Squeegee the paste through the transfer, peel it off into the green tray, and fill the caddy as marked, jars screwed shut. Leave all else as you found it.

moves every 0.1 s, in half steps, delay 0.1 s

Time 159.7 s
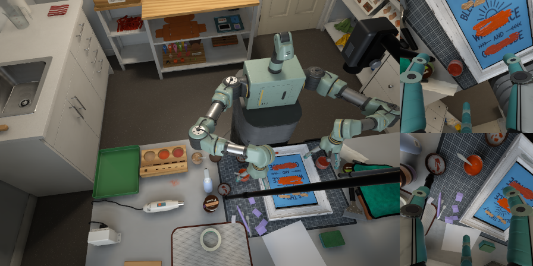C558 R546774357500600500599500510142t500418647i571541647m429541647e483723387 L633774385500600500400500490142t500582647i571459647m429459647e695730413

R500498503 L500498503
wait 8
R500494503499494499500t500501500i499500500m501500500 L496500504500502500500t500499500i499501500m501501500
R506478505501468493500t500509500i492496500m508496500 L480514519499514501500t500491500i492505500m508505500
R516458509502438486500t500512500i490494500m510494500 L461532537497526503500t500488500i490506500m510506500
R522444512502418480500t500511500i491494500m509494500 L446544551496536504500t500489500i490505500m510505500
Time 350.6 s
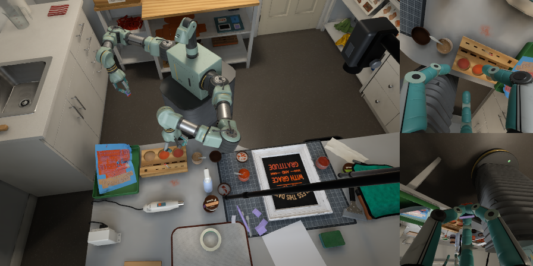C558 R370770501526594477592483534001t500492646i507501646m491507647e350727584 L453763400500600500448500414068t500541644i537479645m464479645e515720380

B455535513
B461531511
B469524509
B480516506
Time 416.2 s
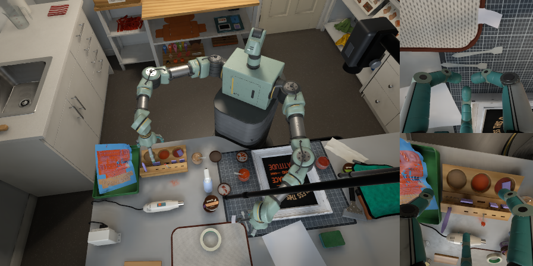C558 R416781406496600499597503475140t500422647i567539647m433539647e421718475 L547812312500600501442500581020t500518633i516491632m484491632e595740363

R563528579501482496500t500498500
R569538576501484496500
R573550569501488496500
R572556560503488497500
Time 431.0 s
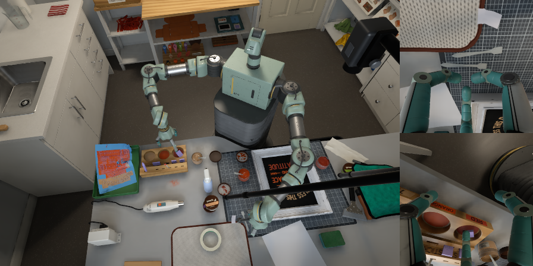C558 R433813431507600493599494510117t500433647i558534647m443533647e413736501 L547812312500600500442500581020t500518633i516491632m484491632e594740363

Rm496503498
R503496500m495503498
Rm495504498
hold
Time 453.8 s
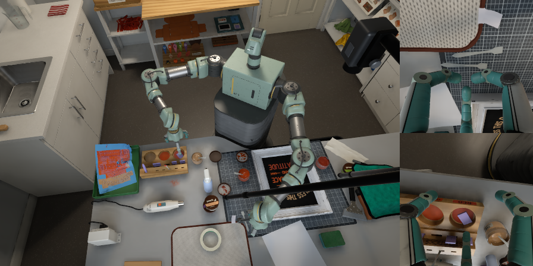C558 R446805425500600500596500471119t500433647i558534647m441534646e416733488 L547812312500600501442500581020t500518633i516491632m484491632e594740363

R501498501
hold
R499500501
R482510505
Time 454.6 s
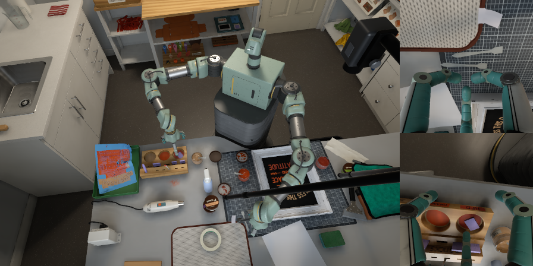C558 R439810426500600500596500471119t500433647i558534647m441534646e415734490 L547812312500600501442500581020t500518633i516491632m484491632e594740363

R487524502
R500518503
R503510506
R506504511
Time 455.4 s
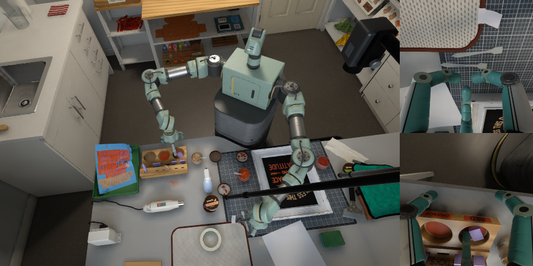C558 R438815429500600500596500471119t500433647i558534647m441534646e414738493 L547812312500600501442500581020t500518633i516491632m484491632e594740363

R509498517
R509496517
R509492514
R506482508
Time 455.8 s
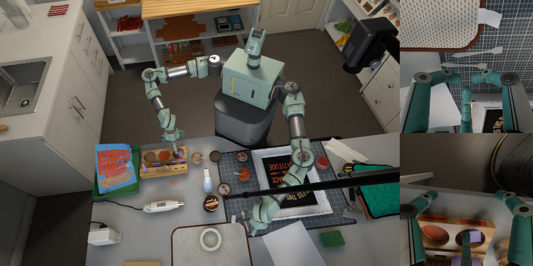C558 R439815432500600500596500471119t500433647i558534647m441534646e414738495 L547812312500600501442500581020t500518633i516491632m484491632e594740363

R503476500
R501478499
hold
hold
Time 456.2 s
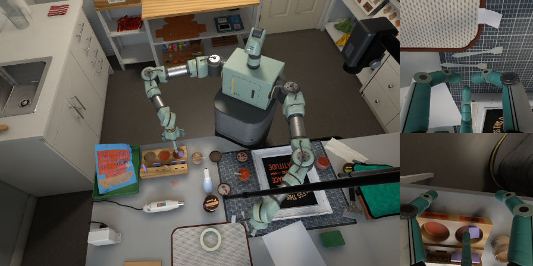C558 R440812432500600500596500471119t500433647i558534647m441534646e414736495 L547812312500600501442500581020t500518633i516491632m484491632e594740363

hold
R497504497e501498490
R491512495
R494516495
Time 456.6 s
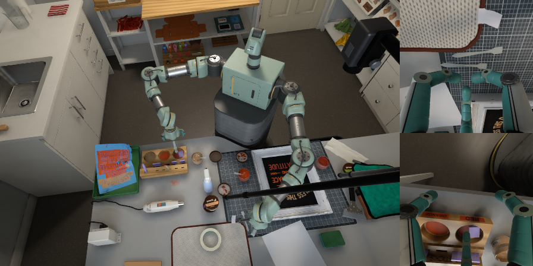C558 R439812431500600500596500471119t500433647i558534647m441534646e414736495 L547812312500600501442500581020t500518633i516491632m484491632e594740363

R497514500
R504508504
R509502508
R512498511
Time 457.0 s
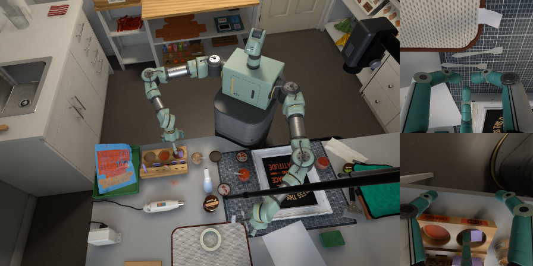C558 R439815431500600500596500471119t500433647i558534647m441534646e414737495 L547812312500600501442500581020t500518633i516491632m484491632e594740363

R512498514
R509498514
R510498512
hold
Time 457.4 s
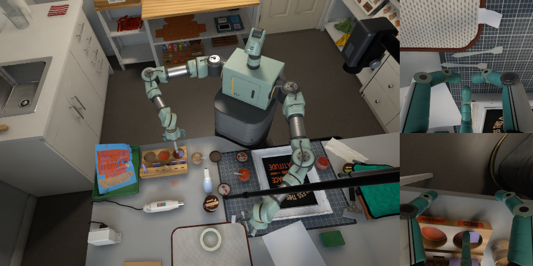C558 R440815433500600500596500471119t500433647i558534647m441533646e414737496 L547812312500600501442500581020t500518633i516491632m484491632e594740363

Rm502501501
hold
Rm503502501
R503498503m504502501
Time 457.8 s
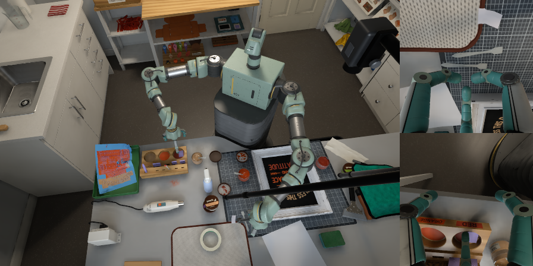C558 R441815434500600500596500471120t500433647i558534647m440532646e414737496 L547812312500600501442500581020t500518633i516491632m484491632e594740363

R503496503m504503501
R499488499
R498478490m505503500
R506478470
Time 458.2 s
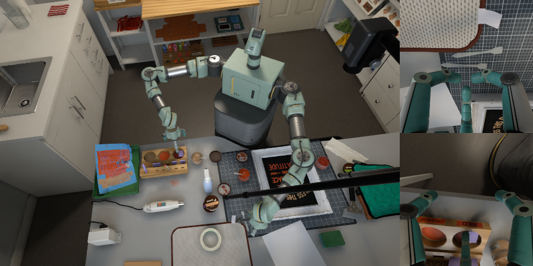C558 R441814433500600500596500471119t500433647i558534647m441533647e414737496 L547812312500600501442500581020t500518633i516491632m484491632e594740363

R515486454m504503500
R519494450m499500500
R518498457m498499500
R512500475m497498500
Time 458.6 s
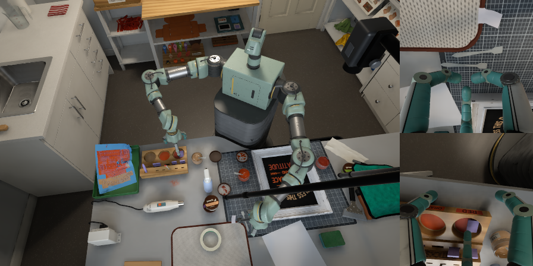C558 R443812426500600500596500471118t500433647i558534647m444535647e415736490 L547812312500600501442500581020t500518633i516491632m484491632e594740363

R505502491
R501506501
R500508503
R499510501
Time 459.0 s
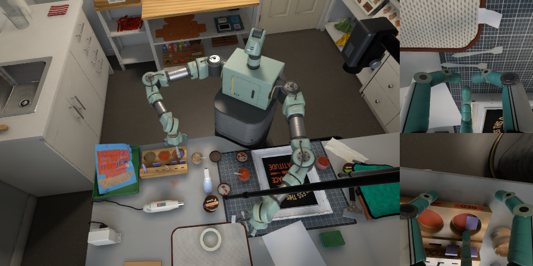C558 R444813423500600500596500471119t500433647i558534647m442533647e416737486 L547812312500600500442500581020t500518633i516491632m484491632e595740363

R496508504
R493504507
R491502510
R491500510
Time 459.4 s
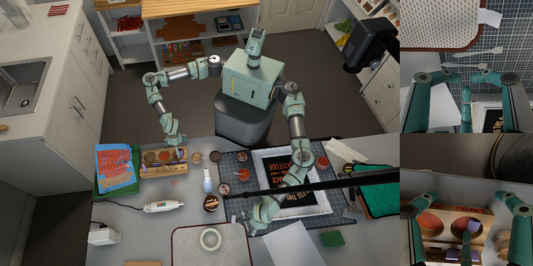C558 R443814424500600500596500471119t500433647i558534647m442534647e416738487 L547812312500600501442500581020t500518633i516491632m484491632e594740363

R491498510
R488498510
R488498510
R489498512
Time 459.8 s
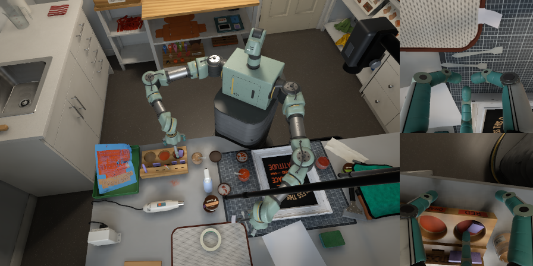C558 R441815426500600500596500471119t500433647i558534647m442534647e415738489 L547812312500600501442500581020t500518633i516491632m484491632e594740363

R491496510
R495496509
hold
hold
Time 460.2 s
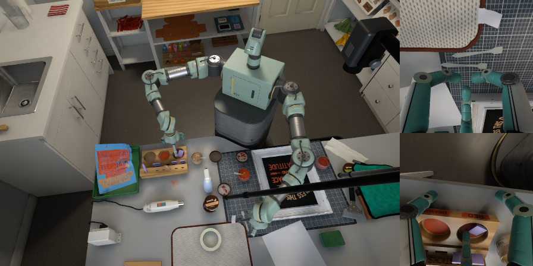C558 R439815427500600500596500471119t500433647i558534647m441534647e415738491 L547812312500600501442500581020t500518633i516491632m484491632e594740363

R501498501
hold
hold
R500492500
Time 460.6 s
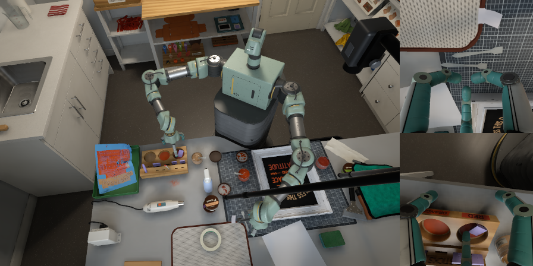C558 R439815427500600500596500471119t500433647i558534647m441534647e415738491 L547812312500600501442500581020t500518633i516491632m484491632e594740363

R500486497500502500500
R505482494500508500500
R514486494500518500500
R524490495500528500500
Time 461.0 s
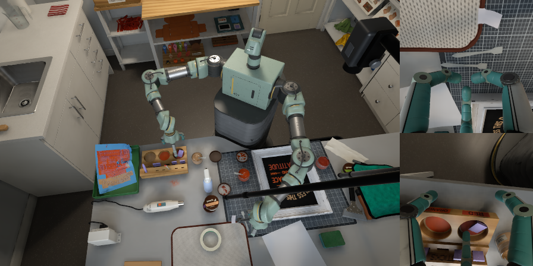C558 R439813426500600500595500469119t500433647i558534647m441534647e415737491 L547812312500600501442500581020t500518633i516491632m484491632e594740363

R529494494500534500500
R532496494500538500500e505504480
R532496494500540500500
R531494493500540500500
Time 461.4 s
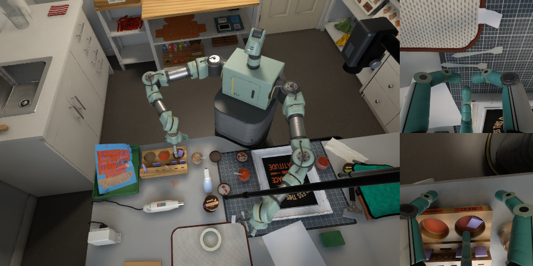C558 R444812425500600500586500449119t500433647i558534647m441534647e416738488 L547812312500600501442500581020t500518633i516491632m484491632e594740363

R531496493500538500500
R522496496500526500500
hold
hold
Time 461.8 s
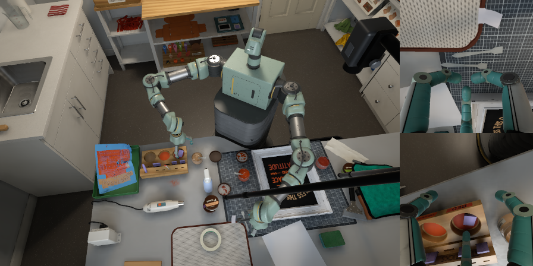C558 R449812424500600501574501432119t500433647i558534647m441534647e416739485 L547812312500600501442500581020t500518633i516491632m484491632e594740363

hold
R507494520
R513490536
R518490549
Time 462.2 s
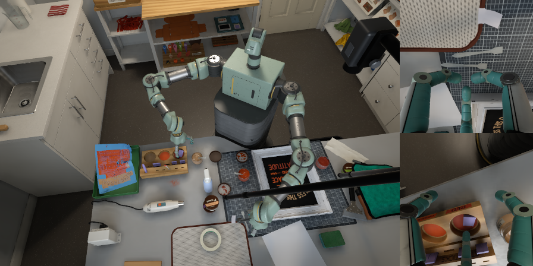C558 R450811425500600501574501432119t500433647i558534647m441534647e416739485 L547812312500600501442500581020t500518633i516491632m484491632e594740363

R518496549
R513504536
R507510520
R503510506
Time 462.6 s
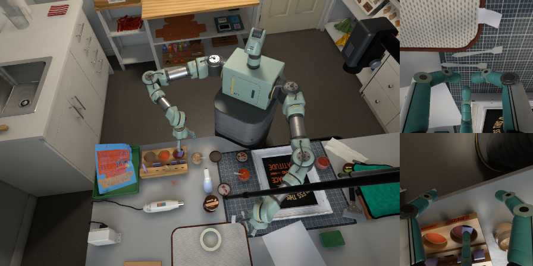C558 R452811433500600500574500432119t500433647i558534647m441534647e415739491 L547812312500600500442500581020t500518633i516491632m484491632e594740363

R501508501
R500500500
R498494496
R492490479
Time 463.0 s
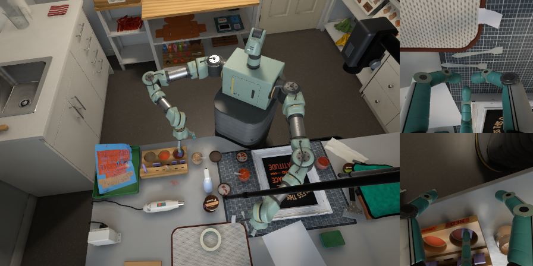C558 R452813433500600501574500432119t500433647i558534647m441534647e415740491 L547812312500600501442500581020t500518633i516491632m484491632e594740363

R485492462
R481496453
R481498456
R489498471
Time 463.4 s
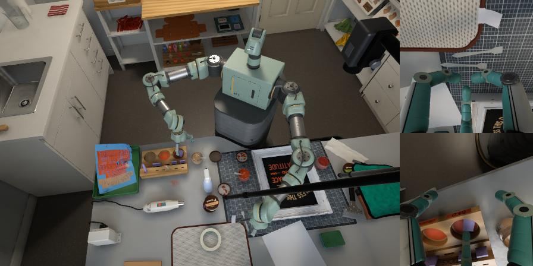C558 R449812426500600501574500432119t500433647i558534647m441534647e416740487 L547812312500600501442500581020t500518633i516491632m484491632e594740363

hold
hold
hold
hold
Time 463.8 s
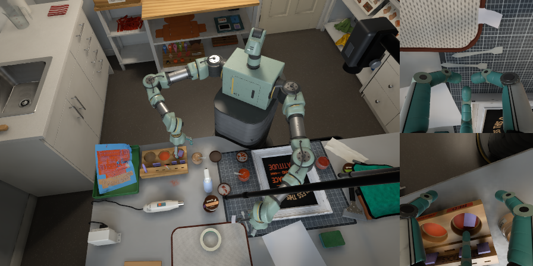C558 R448812423500600501574500432119t500433647i558534647m441534647e417740485 L547812312500600501442500581020t500518633i516491632m484491632e594740363

hold
R500504503
R500510503
R500512503
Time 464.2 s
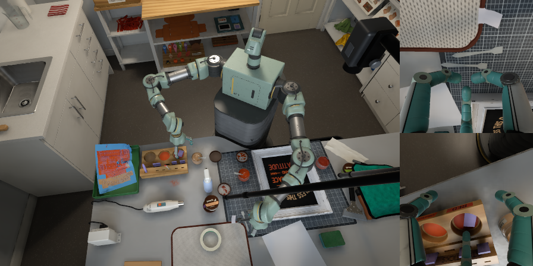C558 R448813424500600501574500432119t500433647i558534647m441534647e417740485 L547812312500600501442500581020t500518633i516491632m484491632e594740363

R502510504
R502506507
R501502511
R498498514
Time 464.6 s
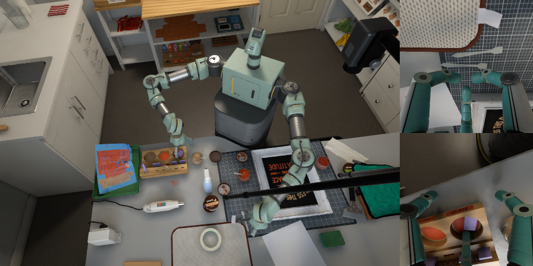C558 R448815424500600501574500432119t500433647i558534647m441534647e417741485 L547812312500600501442500581020t500518633i516491632m484491632e594740363

R495498517
R492498517
R492498515501500499500
R495492509508500494500e501488493
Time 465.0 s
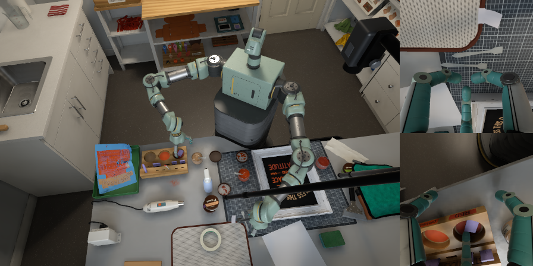C558 R447815427500600500574500432119t500433647i558534647m441534647e416741487 L547812312500600501442500581020t500518633i516491632m484491632e594740363

R496486502518500486500
R496480496526500483500m502499500
R496478496529500480500
R496476496527500482500m503499500
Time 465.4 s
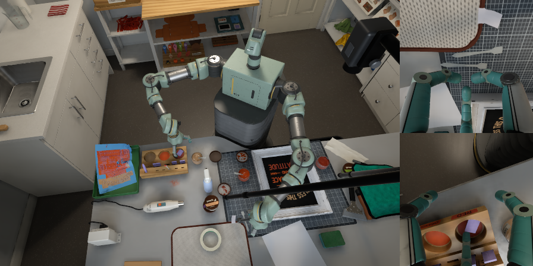C558 R446812427508599512574502432120t500433647i558534647m440534646e416739485 L547812312500600501442500581020t500518633i516491632m484491632e594740363

R496476496526500480500
R497476494525500482500
R498478496523500483500m502499500
R498476496522500485500
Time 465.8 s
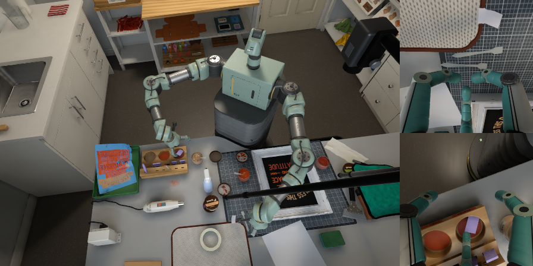C558 R446809426519594527574504433119t500433647i558534647m441534646e419736478 L547812312500600501442500581020t500518633i516491632m484491632e595740363

R499476499519500488500
R501476501514500491500m502498501
R504480504508500494500
R503486506
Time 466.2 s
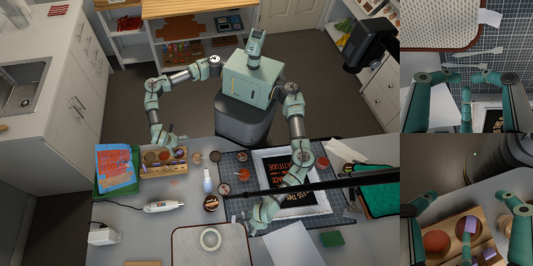C558 R446804426526589537574506433119t500433647i558534647m442533646e421734472 L547812312500600501442500581020t500518633i516491632m484491632e595740363

Rm503499501
hold
Rm502500500
hold
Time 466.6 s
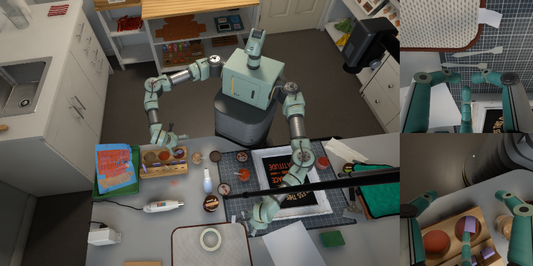C558 R446803426527588538574506433118t500433647i558534647m443533647e421733472 L547812312500600501442500581020t500518633i516491632m484491632e595740363

hold
Rm501500500
hold
R502498504
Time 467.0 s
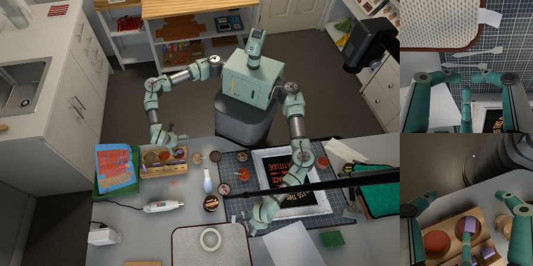C558 R446803426527588538574506433118t500433647i558534647m443533646e421733472 L547812312500600501442500581020t500518633i516491632m484491632e595740363

Rm500500501
hold
hold
Rm501500500
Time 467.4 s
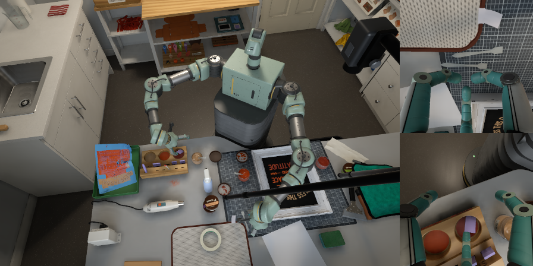C558 R446803426527588538574506433119t500433647i558534647m442534647e421734472 L547812312500600501442500581020t500518633i516491632m484491632e595740363

hold
hold
R503496506502498504500m499500500
R506494508500498508500
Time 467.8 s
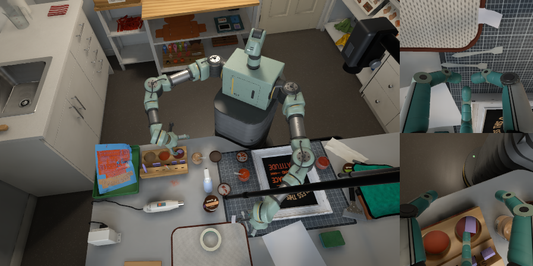C558 R446803426527588538574506433118t500433647i558534647m443534647e421734472 L547812312500600501442500581020t500518633i516491632m484491632e595740363

R509492511498498511500
R509494514493500507500
R511496515490500508500
R511500518488500508500
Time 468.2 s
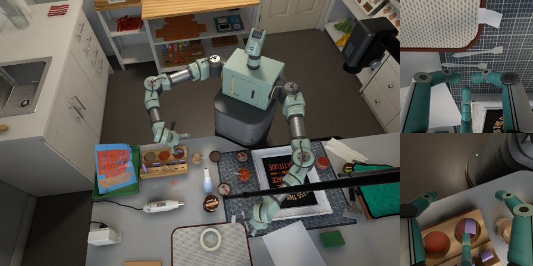C558 R447803428522590537575509434119t500433647i558534647m442534647e421732473 L547812312500600501442499581020t500518633i516491632m484491632e595740363

R511504518486500509500
R511504518485500508500
R509506517485500508500
R511506515485500508500
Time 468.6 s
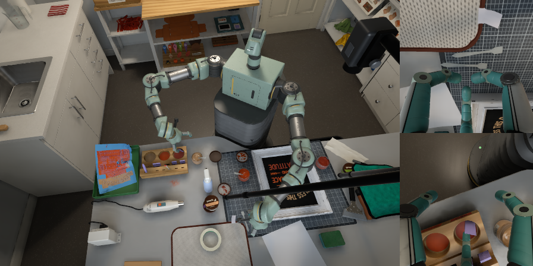C558 R449804431517594529574507433119t500433647i558534647m442534647e418733479 L547812312500600501442500581020t500518633i516491632m484491632e595740363

R509506514486500509500
R509506514486500509500
R509504514488500508500
R509504511490500505500
